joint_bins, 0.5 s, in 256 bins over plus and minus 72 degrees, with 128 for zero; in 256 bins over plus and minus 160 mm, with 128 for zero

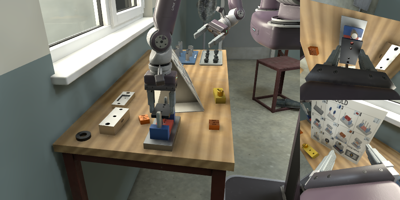R joints 51 35 44 117 -84 -65 143, 349 -223 201, 68 59 -44, 73 -62 30, 94. L joints 23 62 -3 104 1 17 -114, 435 349 99, 0 -1 -100, 100 2 0, 56. Torso joints 840. Base. Camera 261 1078 471, 26 -87 -41, -97 -26 -6

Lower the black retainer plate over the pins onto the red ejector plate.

128 128 128 128 128 128 128 255 128 132 129 125 128 126 128 123 128 128 128 128
